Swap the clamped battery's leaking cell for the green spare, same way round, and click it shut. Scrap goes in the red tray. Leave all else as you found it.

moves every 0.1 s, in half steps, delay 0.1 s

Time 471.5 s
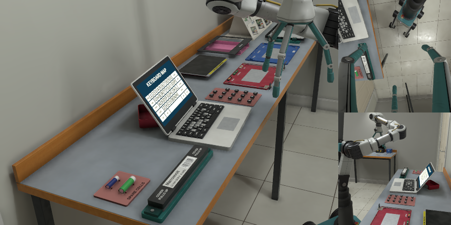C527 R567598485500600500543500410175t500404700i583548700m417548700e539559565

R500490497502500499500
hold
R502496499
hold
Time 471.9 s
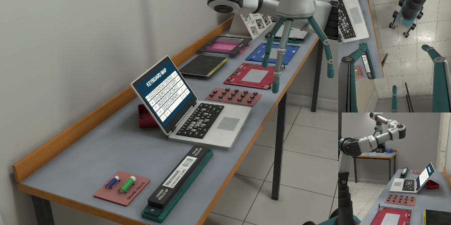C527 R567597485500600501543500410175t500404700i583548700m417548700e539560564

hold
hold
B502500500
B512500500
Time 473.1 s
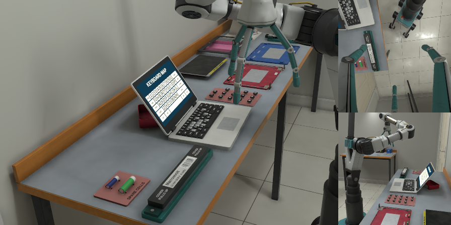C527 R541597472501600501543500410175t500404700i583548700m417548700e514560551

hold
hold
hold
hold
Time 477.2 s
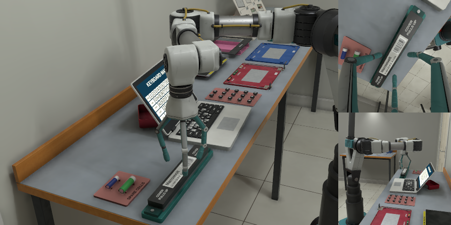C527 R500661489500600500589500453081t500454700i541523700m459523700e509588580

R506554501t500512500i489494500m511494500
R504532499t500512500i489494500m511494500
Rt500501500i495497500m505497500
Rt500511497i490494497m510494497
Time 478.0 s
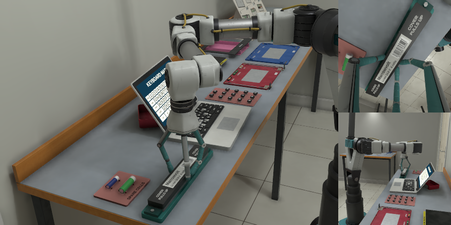C527 R500669489500600500589500454034t500463699i506515694m493515694e509591580

Rt500537489i495474494m505474494
R504496499i497473494m504473494
Ri498473494m503473494
Ri499473494m502473494
Ri500472495m500472495
Ri502472495m499472495
Rt500539488i503472495m498472495
Ri504471495m496471495
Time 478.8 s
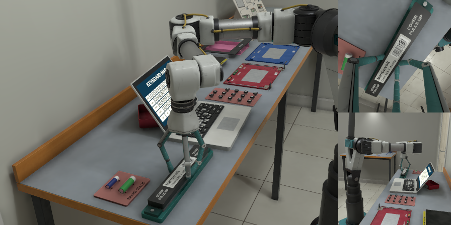C527 R501669489500600500589500454034t500461698i508513694m492513695e509591580

Rt500540488i505471495m495471495
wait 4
R500492500
R500486500
R500482500
R502478499
R504482499
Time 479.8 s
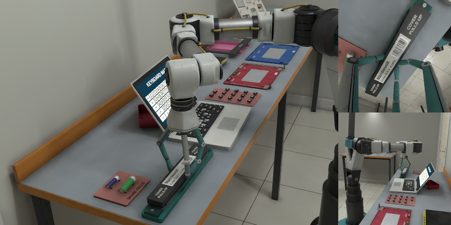C527 R500667489500600500589500454038t500459698i513512696m486511696e509591581

R504484499i498473494m503473494
R504482499
R503482500
R502476499i496473493m506473492
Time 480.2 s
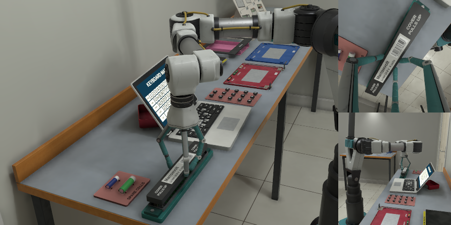C527 R501665489500600500589500454040t500459698i515512696m485512697e509590581

R502470499
R502468499
R504472499
R504480499
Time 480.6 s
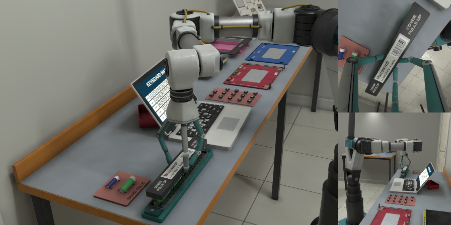C527 R500660489500600500589500454040t500459698i515512696m485512696e509588581

hold
hold
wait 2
R511498494
R524498488
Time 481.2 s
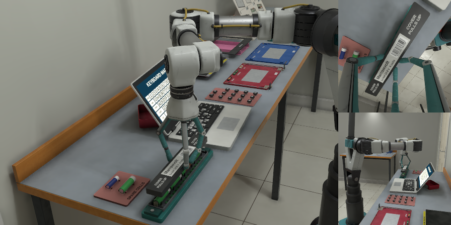C527 R501659489500600500589500454040t500459698i515512696m485512696e509587581

R545498476
R566500467e497496471
R580508458501500502500
R584520457
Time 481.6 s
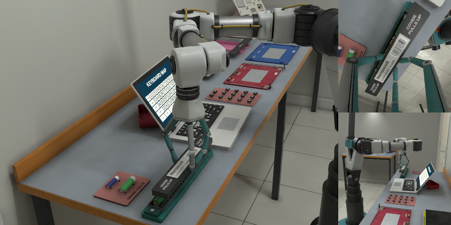C527 R507659485500600500589500454040t500459698i515512696m485512696e508587576

R569540464
R549556475
R527564488
R513560494
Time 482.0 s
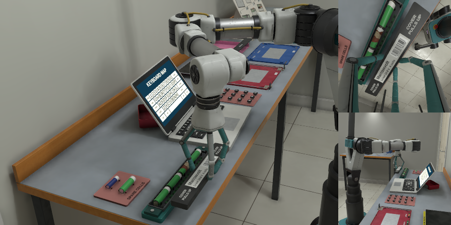C527 R517666480499600500589501454040t500459698i515512696m485512696e508591571

R506548498
R503532497498500501500
R503518500
R503508500
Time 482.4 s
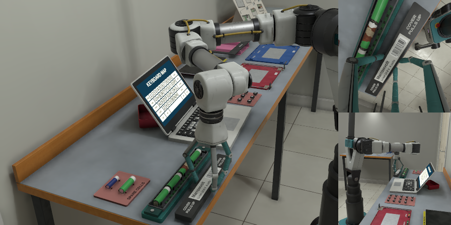C527 R518674480499600500589501454040t500459698i515512696m485512696e508595571

hold
hold
hold
Rt500532492i493485496m508485496
Rt500511498i499494499m501493499
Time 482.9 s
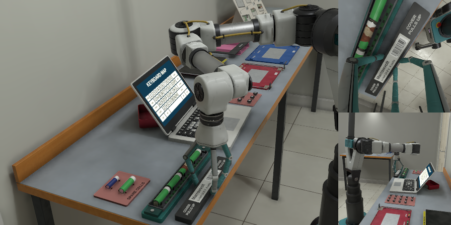C527 R518674480499600500589501454040t500459698i515512696m485512696e508595571

Rt500499500i501500500m499500500
Rt500498500
Rt500499500i502500500m498500500
Rt500499500i503500500m497500500
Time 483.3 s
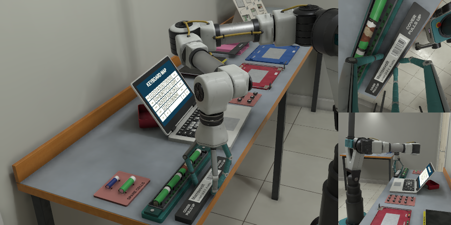C527 R518674480499600500589501454044t500456698i516513696m484513697e508595571

Rt500495500i509503501m491503501
Rt500493501i518508502m482508502
Ri516507502m484507502
Rt500500501i510504502
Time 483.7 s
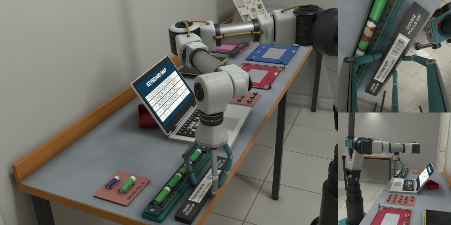C527 R518674480499600500589501454071t500449699i532520698m468520699e508595571

Rt500503500i504501501m496501501
Rt500504500
Rt500504500i502501500
Rt500504500
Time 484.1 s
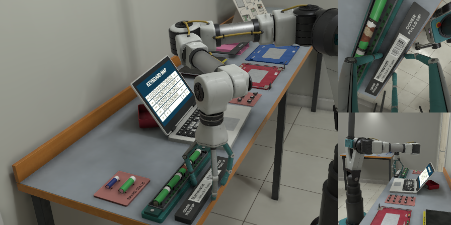C527 R518674480499600500589501454074t500454699i536521699m464521700e508595571

R502496499t500504500
R502484499
R503468500
R500444503
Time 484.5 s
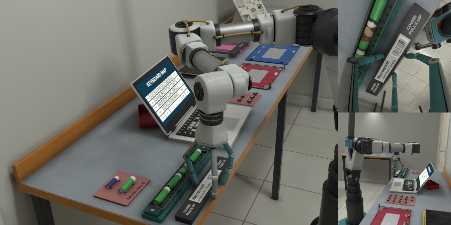C527 R518673480499600500589501454072t500457699i537521699m464521700e508594571

R493430511e500460516
R477436529504500505500
R459454551506500508500
R444476571509500514500
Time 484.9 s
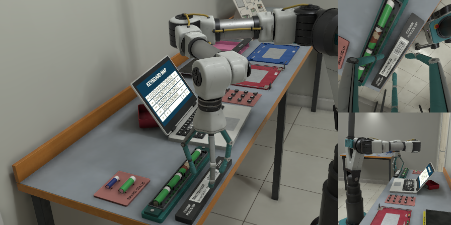C527 R515663483497600501589503454072t500457699i537521699m464521700e508588574

R438488582509500514500
R446494573507500512500
R457496555508502509500
R475498533
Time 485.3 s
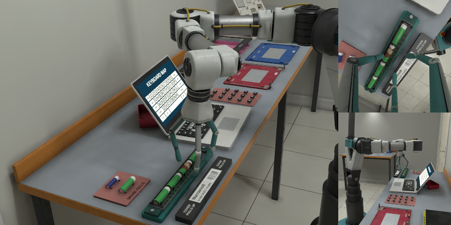C527 R505662495491599505588510454072t500457699i537521699m464521700e509587584

hold
R498498504501500502500
hold
hold
Rt500514500i490494500m511494500
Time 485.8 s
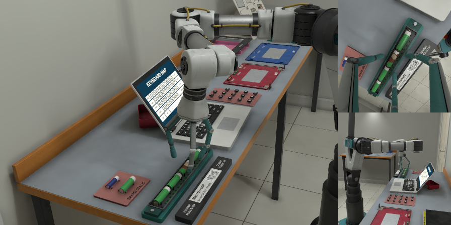C527 R503662497489599506588512454072t500457699i537521699m464521700e510587585

Rt500515500i490494502m511494502
Rt500512500i490494502m511494502
Ri489494501m512493501
Ri487493500m513492499
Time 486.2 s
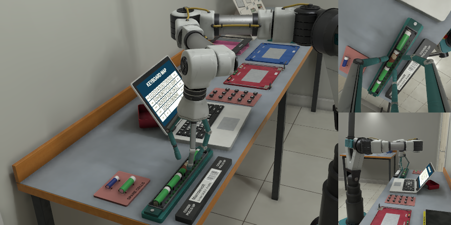C527 R503662497489599506588512454040t500473700i524514701m478513702e510587585

Ri487492499m514492498
Ri489493498m510494498
hold
Rm502499500
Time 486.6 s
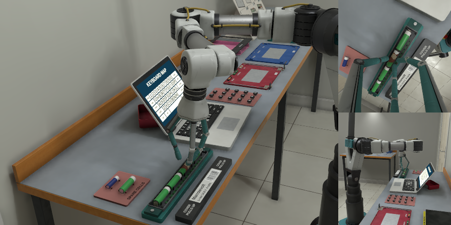C527 R504662497489599506588512454018t500473700i509505699m492504699e510587585

hold
Ri499500500
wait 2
R502508499
R503520500498500501500
R503528500
R503530500e501512507
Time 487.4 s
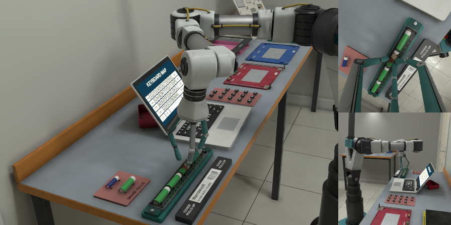C527 R503664497489599506588512454017t500473700i508505699m492504700e510589585

R502526499
R500522500
R491514505
R482508510
